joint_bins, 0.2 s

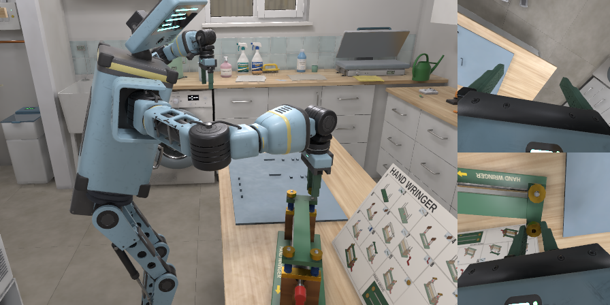R joints 98 75 -76 86 -93 94 -158, 461 -538 189, 0 1 -100, 19 98 1, 27. L joints 123 63 -79 117 -72 108 -122, 388 304 335, 0 1 -100, 0 100 1, 110. Torso joints 469. Base. Camera -57 -1338 689, 29 88 -38, 95 -32 -1

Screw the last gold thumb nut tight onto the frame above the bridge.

126 128 127 128 128 126 128 0 128 128 128 128 128 128 128 255 128 128 128 128
